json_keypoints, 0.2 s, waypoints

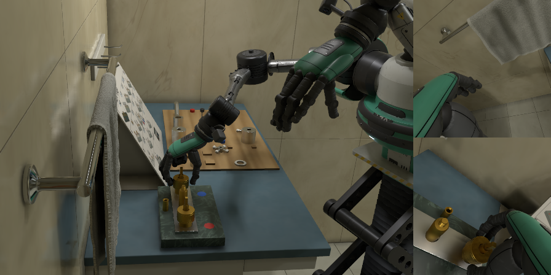R 594 -216 72, -1 -1 -100, 91 -41 -1, 44, tips 16 17 124, 24 76 126, 7 76 125, -10 42 56, -22 42 51. L 560 206 402, 0 0 -100, -100 0 0, 96, tips 15 12 123, 21 -106 124, 4 -106 125, -13 -107 122, -28 -104 102. Base. Camera 1053 780 669, -43 -81 -39, -89 45 5
{"right": {"points": [595.8, -214.4, 192.5, 564.8, -202.6, 72.8, 623.4, -228.7, 72.2], "thumb": [15.6, 16.9, 124.5], "index": [24.0, 75.7, 125.6], "middle": [6.6, 76.3, 125.2], "ring": [-9.9, 42.3, 56.4], "little": [-21.8, 41.5, 51.1]}, "left": {"points": [561.0, 205.6, 522.4, 502.5, 205.8, 402.6, 618.5, 205.7, 402.1], "thumb": [15.1, 12.0, 123.1], "index": [21.1, -105.7, 124.2], "middle": [4.0, -106.2, 125.3], "ring": [-12.5, -106.9, 121.5], "little": [-28.1, -104.4, 102.2]}, "base": [0.0, 0.0, 0.000]}

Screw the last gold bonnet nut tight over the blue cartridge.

{"right": {"points": [594.9, -214.4, 193.1, 561.2, -216.2, 73.4, 626.3, -213.3, 72.8], "thumb": [15.5, 16.5, 124.5], "index": [24.0, 76.7, 125.6], "middle": [6.6, 77.3, 125.2], "ring": [-9.9, 40.3, 63.4], "little": [-20.8, 39.5, 57.1]}, "left": {"points": [560.9, 205.8, 522.2, 502.4, 206.1, 402.4, 618.4, 206.0, 402.0]}, "base": [0.0, -0.1, 0.000]}
